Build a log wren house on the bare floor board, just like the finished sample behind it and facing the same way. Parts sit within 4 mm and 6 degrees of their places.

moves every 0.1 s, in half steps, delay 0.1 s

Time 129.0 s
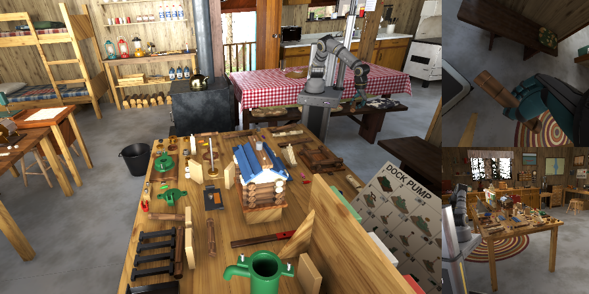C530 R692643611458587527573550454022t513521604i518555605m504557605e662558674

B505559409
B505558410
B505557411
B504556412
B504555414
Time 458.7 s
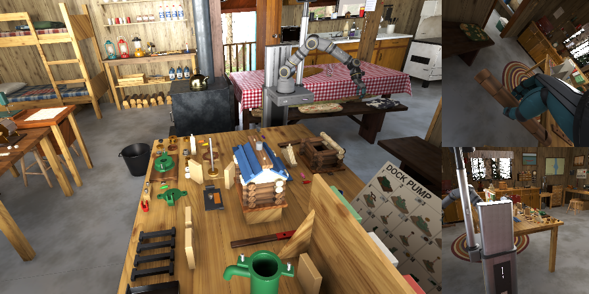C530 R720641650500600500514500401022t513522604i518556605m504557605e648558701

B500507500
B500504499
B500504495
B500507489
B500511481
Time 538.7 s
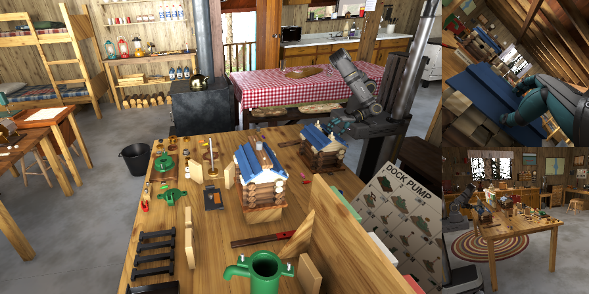C530 R629641527442581490419442492054t512505605i518571605m504572605e643568585

R525452503t501499500e517478515
R534428492t500502500e554438510
R520414485502496499500e569424530
R487408479504486494500t500502500e558434571
R445420488507470491500e525470626
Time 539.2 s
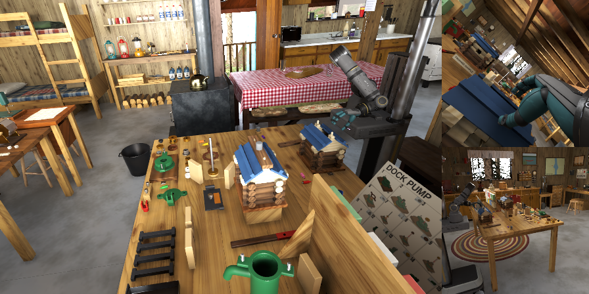C530 R632627524444582489419443488053t513506604i518571605m504572605e650559591

R409444515509456485500e486526682
R383466541511446485500e481566718
R367480565512438482500
R359486577512434482500
R368488577510434483500
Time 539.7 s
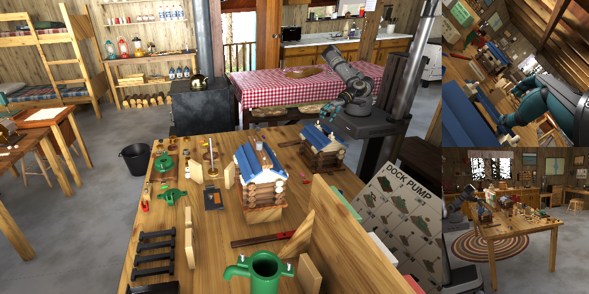C530 R612622531460589480421455458052t513506604i518571605m504572605e650568628

R381492572509440485500
R395494564507444486500
R412494559506452489500e528494521
R427490554505456491500e495540528
R441488551506458493500
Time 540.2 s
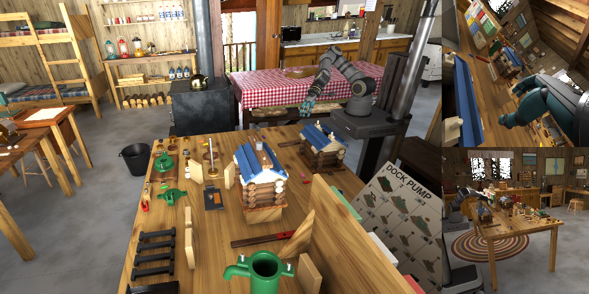C530 R592621544478594475440467427052t513506604i518571605m504572605e659571641

R457494553512454493500
R477500564518442492500
R497502580523432493500
R518500590526422494500
R533500594528420495500
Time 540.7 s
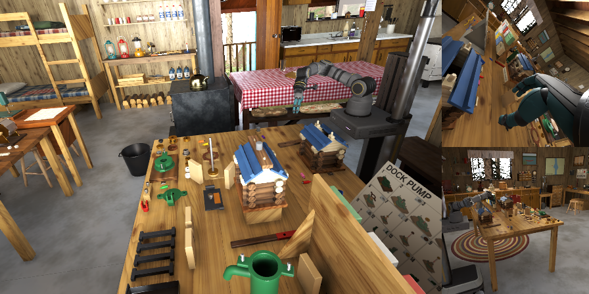C530 R589621559492598481473480406052t513507604i518571605m504572605e651593647

R544504594530418494500e486536497
R545520592531422496500
R542558584528428495500
R534598570523442497500
R522632547516460497500e501556508
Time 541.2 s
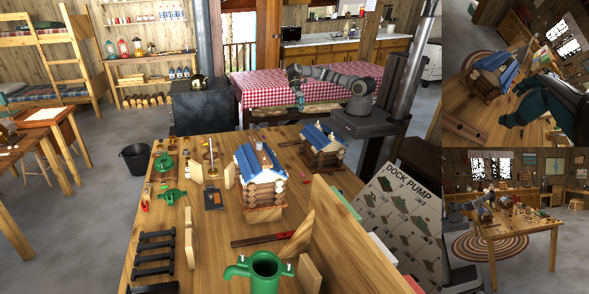C530 R597628574499600495517496401052t513507604i518571605m504572605e650600648

R513648527
R507646510
R503634503
R503616501
R500598500e504542500
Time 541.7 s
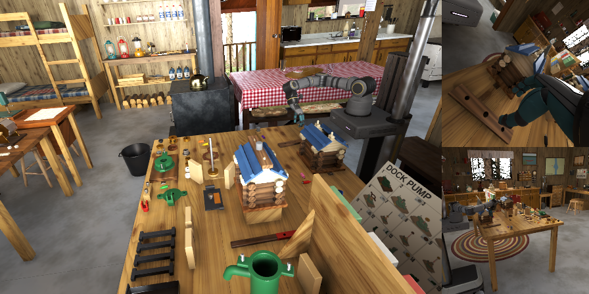C530 R598657578500600500526499403052t513507604i518571605m504572605e651611649

R500576500e501536497
R500554500e501530497
R500532500e502516499
hold
hold
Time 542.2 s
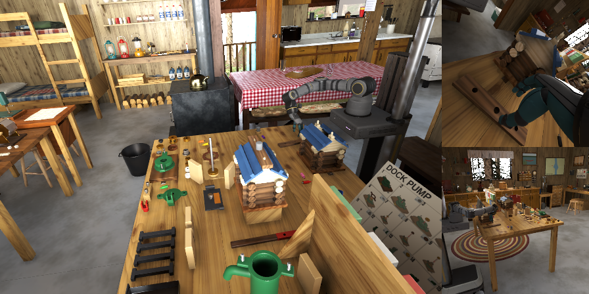C530 R599666578500600500526500403052t513507604i518571605m504572605e651616649

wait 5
R502498499
hold
hold
R500500500
hold
hold
R498520501
R498542501
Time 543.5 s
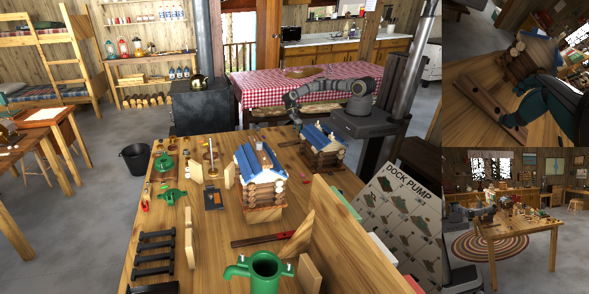C530 R599666578500600500526500403052t513507604i518571605m504572605e651616649

R498562501502500499500
R498572501
R498568501e499532492
R498556501
R498536501
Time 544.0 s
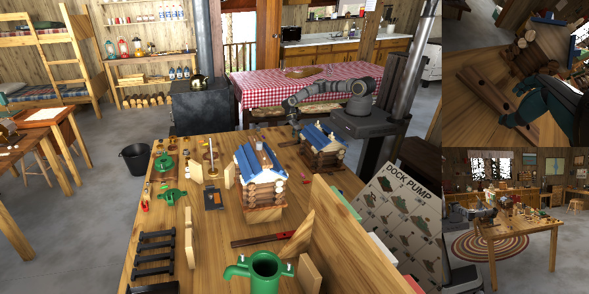C530 R598679578501600501526500403052t513507604i518571605m504572605e651622648

R500518500
hold
R500502500
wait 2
Rt500505500i500494500m500495500
hold
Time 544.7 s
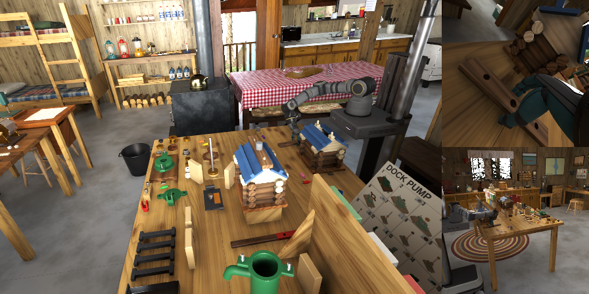C530 R598682578500600500526500403051t513507604i518570605m504572605e651623647

Rt500505500m500495500
Rt500504500i500495500m500495500
Rt500504500i500495500m500495500
Rt500504500m500495500
Rt500504500i500495500m500495500
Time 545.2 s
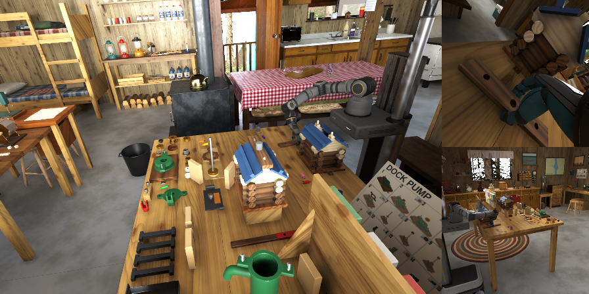C530 R598682578500600500526500403038t513513604i518562605m504565605e651623647

Rt500504500i500496500m500495500
Rt500499500i500501500m500495500
Rm500495500
Rt500506499i499496499m500499499
Rt501514498i499491499m500498499
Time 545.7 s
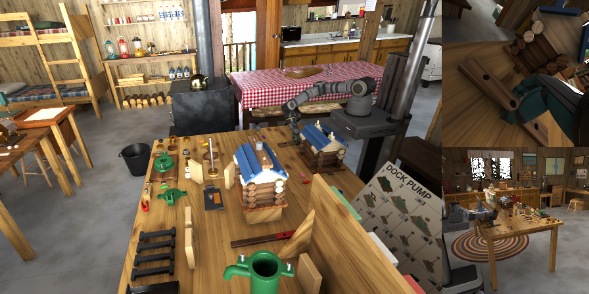C530 R598682578500600500526500403035t513513605i518562605m504560605e651623647

Rt501520496i499488498m500497499
Rt501517496i500490498m500496499
R500488500t501517496i500489497m500494498
R500468500
R500440500
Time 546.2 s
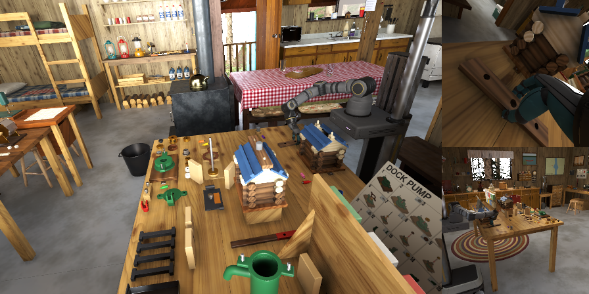C530 R598680578501600501526500403031t513517604i518560605m504560605e651622647

R500414500
R500390500e499458507
R500368500
R498350501
R498340501
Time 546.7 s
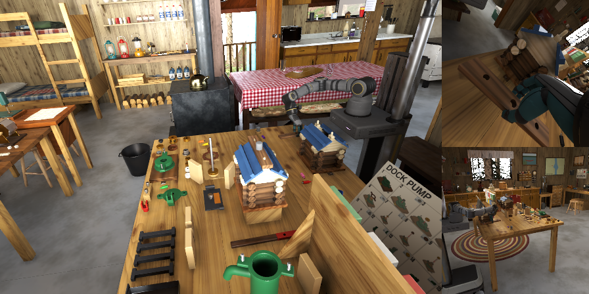C530 R598659578500600501525501403031t513516604i518560605m504560605e651613649

R498334496e490432491
R499332492500504500500e490430487
R496340476499518498500e491434484
R491360452499538498500
R485394424500558500500
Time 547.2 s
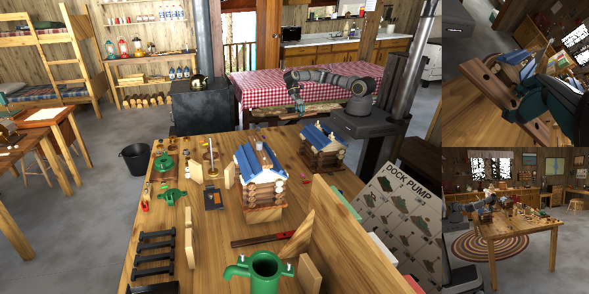C530 R598630576500600501521501402031t513516604i518560605m504560605e649599647

R480436406500574500500
R482468395498582501500
R481488393498584501500e503424466
R491496395498586501500e507412456
R503500399499586503500e515398444
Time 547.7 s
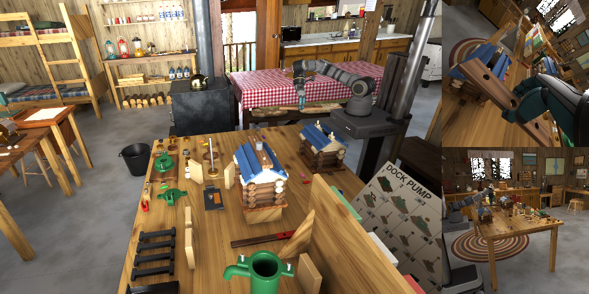C530 R594619556501600501466502406031t513516604i518560605m503560605e649583640

R521500405497586503500
R540502409497586503500
R558502417497586503500
R571502422498586501500
R576502427498582501500e573400376
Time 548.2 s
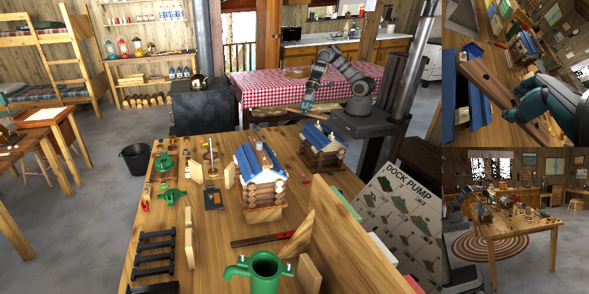C530 R602619538501600501420501440031t513516604i518560605m503560605e658559623

R572504433498578501500e566424379
R565510442498568501500
R555516451498558501500
R542524465499544503500
R526530478501528502500
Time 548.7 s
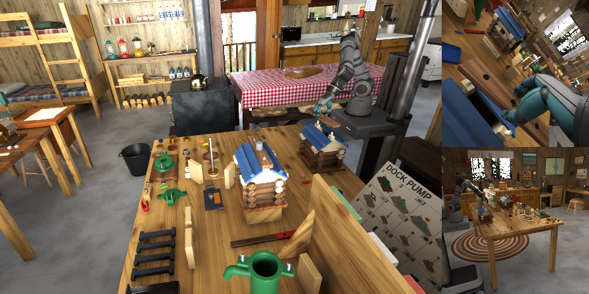C530 R613621527501600500402501478031t513516604i518560605m503560605e668548602

R511528491
R504520498500506500500
hold
hold
hold
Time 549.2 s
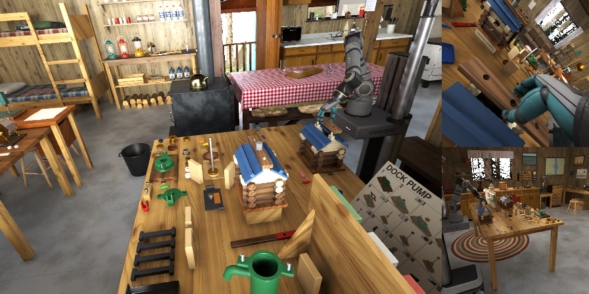C530 R616626525500600500401500487031t513516604i518560605m503560605e667548599

hold
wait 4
R497510503496500502500
R495518504494498502500
R495518504
hold
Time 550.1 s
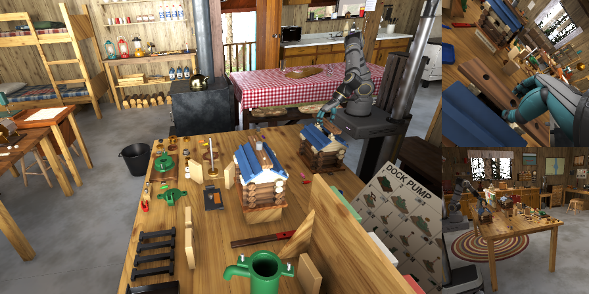C530 R615628525499600498401499487031t513516604i518560605m503560605e667548599

hold
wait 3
R501500502
R503500503500502500500
hold
R501500502
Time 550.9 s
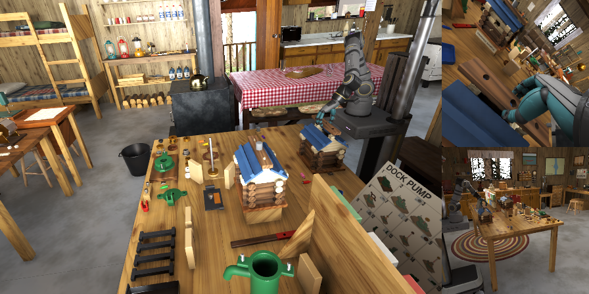C530 R616629525499600498401499487031t513516604i518560605m503560605e667548598

R501502502
hold
R499504503
R498502501
R498502501
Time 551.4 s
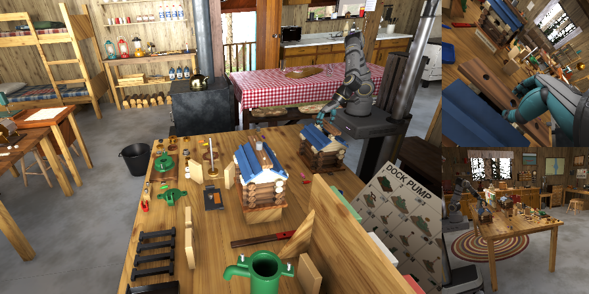C530 R616629525499600498401499487031t513516604i518560605m503560605e667548598

R498502501
hold
R499504503
R501506502
R501510502
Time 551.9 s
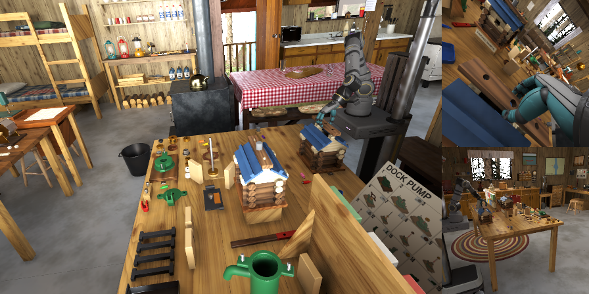C530 R616630525499600498401499487031t513517604i518560605m503560605e667548598

R501510502
R499512503
R498512501
R498512501
R499512503
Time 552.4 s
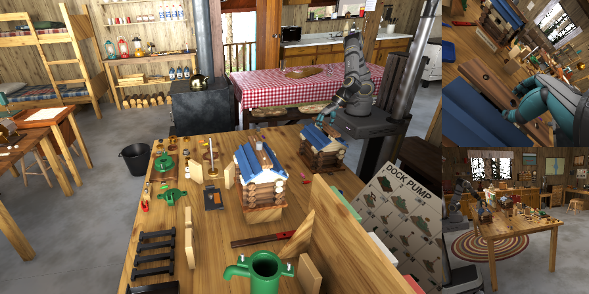C530 R616632525499600498401499487031t513517604i518560605m503560605e666549597

R501510502
R501508502
hold
hold
hold
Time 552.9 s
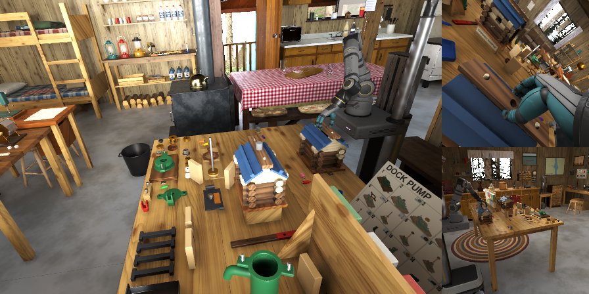C530 R616634525499600498401499487031t513516604i518560605m503561605e665549597

Rt501513498i499491498m500496500
Rt500504500i500497500m500499500
Rt500499500i500501500m500501500
Rt500499500i500501500
Rt500498500i500502500m500502500
Rt500498500i500502500m500502500
Rt500495500i500506500m500505500
Rt500497500i500505500
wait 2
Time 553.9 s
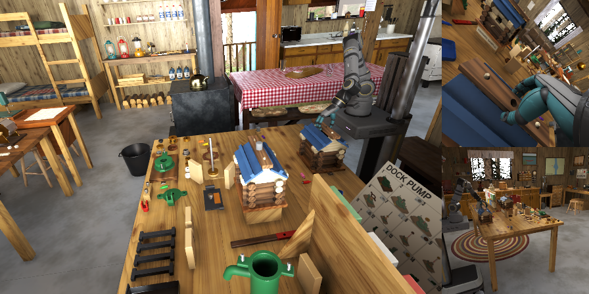C530 R616634525499600498401499487043t512511605i518567605m503567605e665549597

R498496501
R496478502
R492458506e519492514
R473450522500508500500e519492518
R447460544499516498500
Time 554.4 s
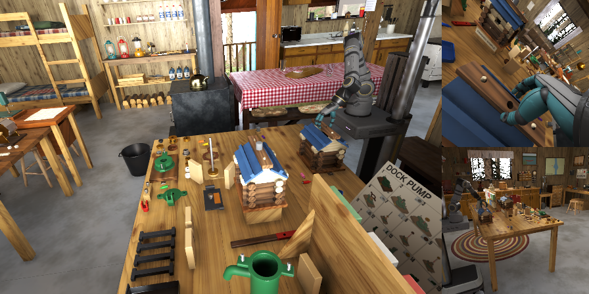C530 R614628527499600498401499489043t512511605i518567605m503567605e667548599

R417486565499526498500
R397514585499532498500
R389536601502538499500
R390548616502540499500e455526523
R403552630502542499500e462524529
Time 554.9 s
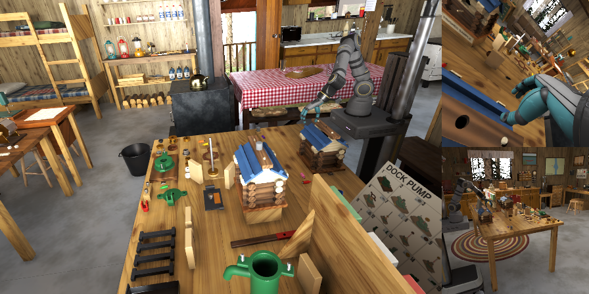C530 R594632544500600498401500512043t512511605i518567605m503567605e662550602

R414554641503542501500e468522533
R423554647501542502500
R426554648501542502500
R423554647500542500500
R419554643502542499500e455540536
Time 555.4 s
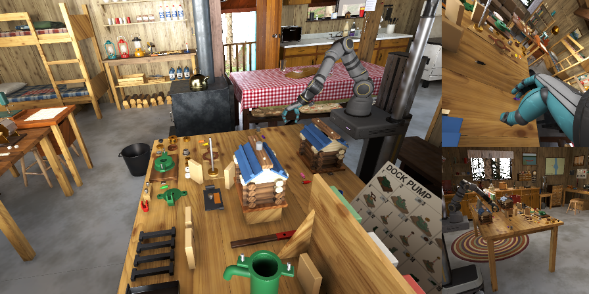C530 R581642570499600498407500537043t512511605i518567605m503567605e656555609

R412554641502542499500e446552538
R408556637502542499500
R404556634500542500500
R405554631502542499500
R409552623502540499500
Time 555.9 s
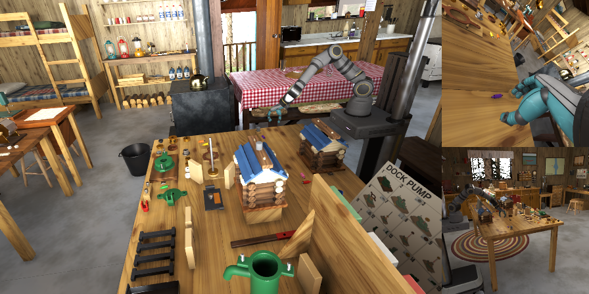C530 R563653597501600499421501562043t512511605i518567605m503567605e645567615

R416548614502536499500e446582516
R426542598501530502500e453578513
R437534583501526502500
R451526564501520502500
R463518546501516502500
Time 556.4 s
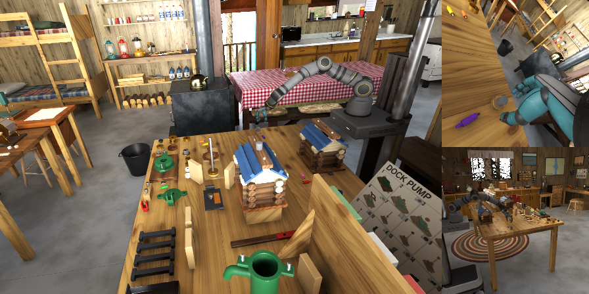C530 R549661616501600499436501577043t512511605i518567605m503567605e636581618

R479512528
R489506515
hold
hold
hold
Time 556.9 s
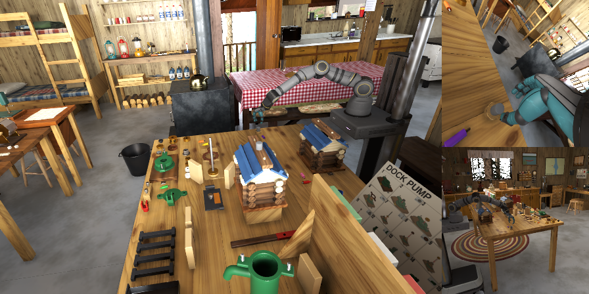C530 R546663620500600500439500579043t512511605i518567605m503567605e634585617

hold
hold
R499498498
R501498497
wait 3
R501518502
R503538501
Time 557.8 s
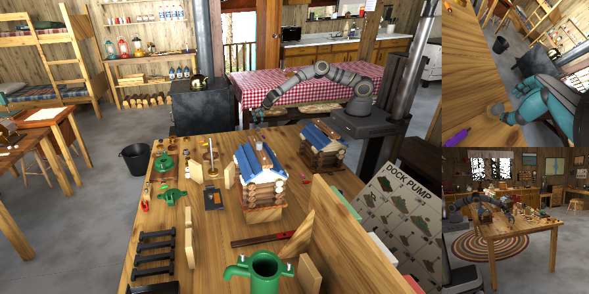C530 R546663619500600500439500579043t512511605i518567605m503567605e634585617

R503560501
R503570501
R503566501
R503554501
R501534502
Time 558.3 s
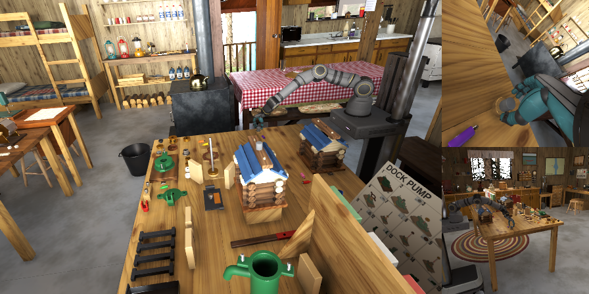C530 R547675619500600500439501579043t512511605i518567605m503567605e632591616

hold
R500506500
hold
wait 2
Rt500506500i500495500m500495500
hold
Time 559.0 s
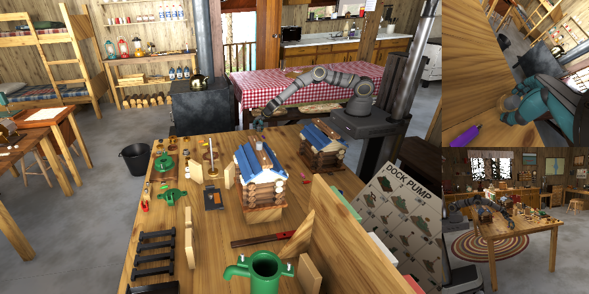C530 R547677619500600500439500579043t512511605i518567605m503567605e632592616

Rt500506500i500495500m500495500
Rt500505500i500495500m500495500
Rt500504500i500495500m500495500
Rt500504500i500494500m500495500
Rt500504500i500494500m500495500
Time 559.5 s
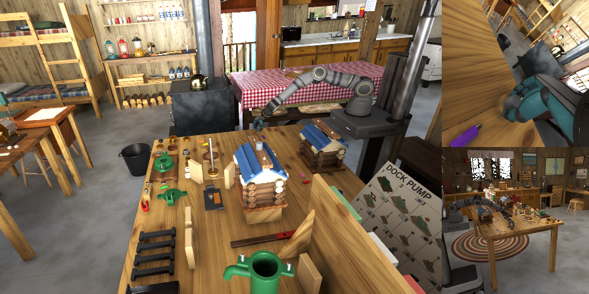C530 R547677619500600500439500579026t513520605i518558606m503558605e632592616

Rt500505500i500494500m500495500
Rt500505500i500494500m500495500
Rt500500499i500499500m500495500
Rt500503499i500497499m500499499
Rt500505499i500496499
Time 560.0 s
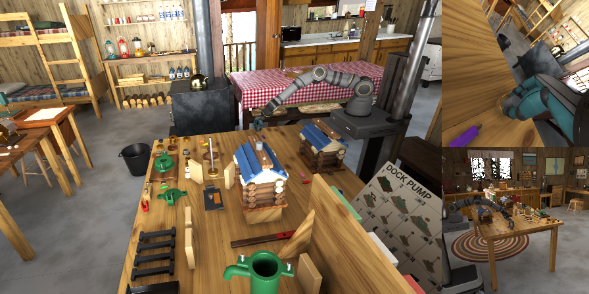C530 R547677620500600500439500579020t513522604i518555606m503553606e632592616

R500488500i500496499
R500466500e507486510
R503440497t501504499
R509416490
R522402471500496500500
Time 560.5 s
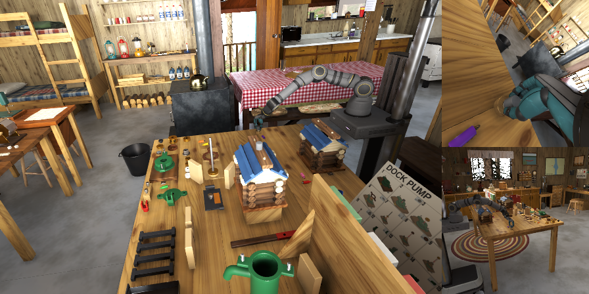C530 R547672619500600500439500579019t512523605i518554606m503554605e633588617

R541398444500492500500
R561404418500486500500
R579416395499484498500e552408485
R589428382501480497500e553414477
R594436373501480497500e554422473
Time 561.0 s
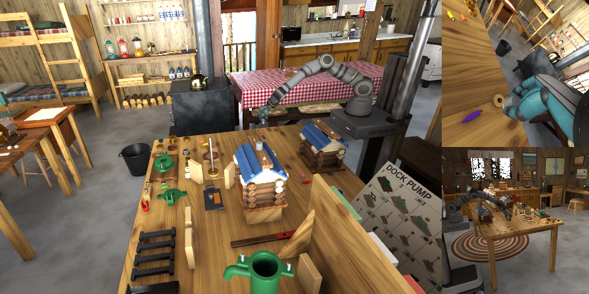C530 R556653606500600500434500575018t513523604i518554606m503554605e642570615

R596438373499480498500e553428467
R597440370499480498500e554436464
R597440370499480498500e554442462
R597440370500478500500e553450460
R595440371500478500500e551456461
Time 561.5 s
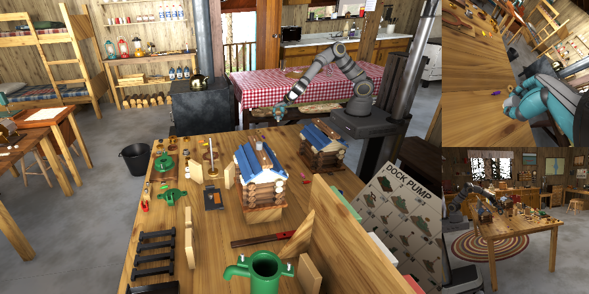C530 R576640578500600500423500564018t513523604i518554606m503554605e653557608

R595440371499478498500e546462461
R595440371499480498500e542468461
R597440370499480498500e538474460
R595440371499480498500e531482461
R596440373501480497500e525488461
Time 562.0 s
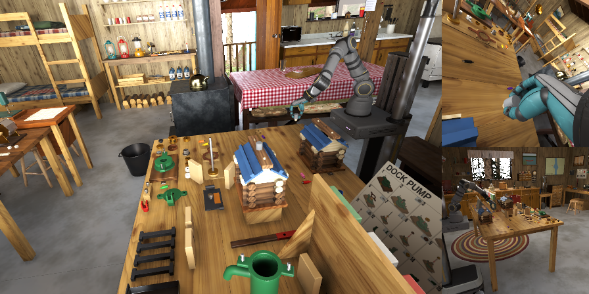C530 R595628553500600500415500553019t513523604i518554606m503554605e661551600

R591442377501480497500e516492461
R584448386499482498500e508498462
R577460398500482500500e500502465
R566474414500486500500e492508466
R551494435500488500500
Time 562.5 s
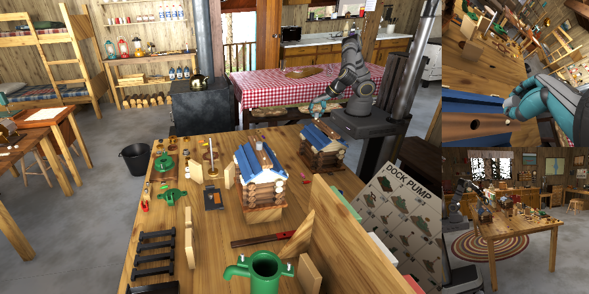C530 R611619531500600500409500542019t513523604i518554606m503554605e663550593

R530516459
R514524481
R504520494
hold
hold
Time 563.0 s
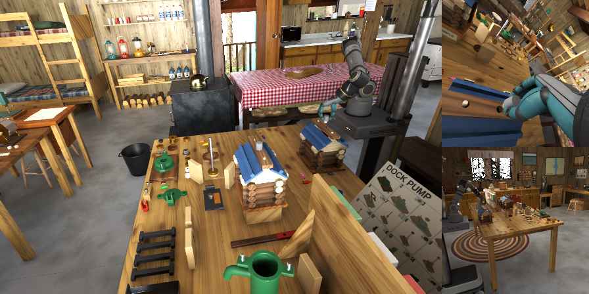C530 R615622525500600500408500539019t513523604i518554606m503554605e661552590

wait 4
R497498503
hold
hold
R499500503
hold
hold
R504508498
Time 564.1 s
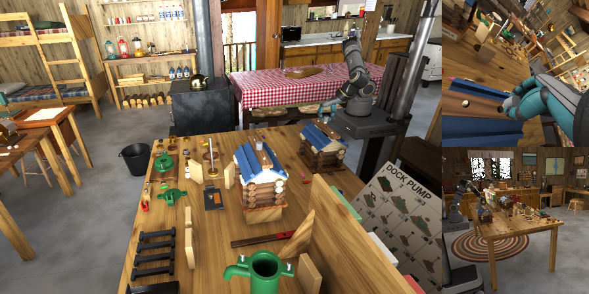C530 R615622525500600500408500539019t513523604i518554606m503554605e661552590

R508514494501500502500
R507518497
R504516500
R500512504
hold
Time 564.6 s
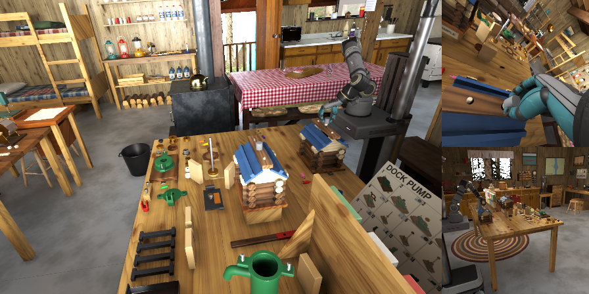C530 R616625525499600501408499539019t513523604i518554606m503554605e660553589

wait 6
R498500501
R498502501498500501500
R497504503
R497506503
R496504506
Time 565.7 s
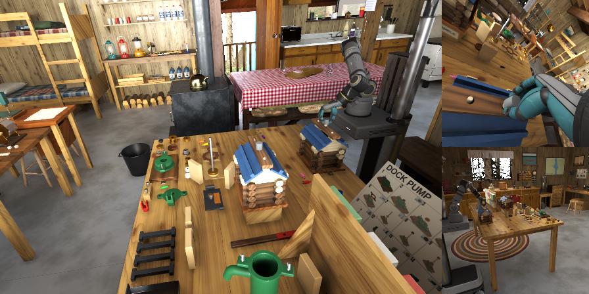C530 R616626525499600500408499539019t513523604i518554606m503554605e660553589

R496504506499500498500
R498504505
R498504505
R497504503
R497506503
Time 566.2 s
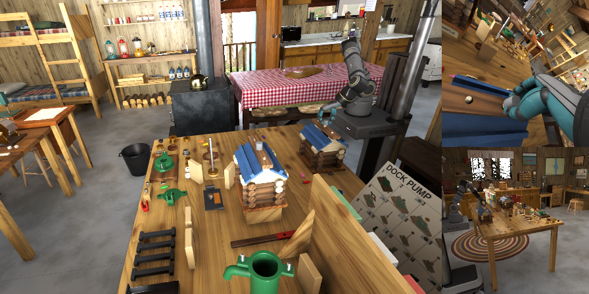C530 R616627526500600500408500539019t513523604i518554606m503554605e660553589

R498506501
R500508500
R500510500
R500510500
R500510500
